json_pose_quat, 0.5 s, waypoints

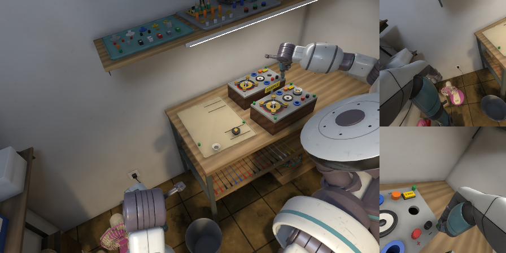R 672 -686 143, 3 -9 -100, 21 -97 9, 0, tips 21 46 154, 25 62 154, 9 55 87. L 512 458 292, 0 0 -100, -100 0 0, 119, tips 21 14 152, 30 -130 154, 6 -130 154. Base. Camera 130 503 944, 59 -42 -69, -69 -71 -16
{"right": {"position": [0.672, -0.686, 0.143], "rotation": [0.045, 0.993, 0.104, 0.009], "gripper": 0.000, "thumb": [0.021, 0.046, 0.154], "index": [0.025, 0.062, 0.154], "middle": [0.009, 0.055, 0.087]}, "left": {"position": [0.512, 0.458, 0.292], "rotation": [0.000, 0.707, -0.707, 0.001], "gripper": 0.119, "thumb": [0.021, 0.014, 0.152], "index": [0.030, -0.130, 0.154], "middle": [0.006, -0.130, 0.154]}, "base": [0.000, 0.000, 0.000]}

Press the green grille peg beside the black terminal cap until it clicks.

{"right": {"position": [0.671, -0.684, 0.170], "rotation": [0.045, 0.994, 0.104, 0.006], "thumb": [0.022, 0.051, 0.153], "index": [0.025, 0.063, 0.154], "middle": [0.009, 0.055, 0.090]}, "left": {"position": [0.513, 0.456, 0.293], "rotation": [0.000, 0.707, -0.707, 0.000]}}
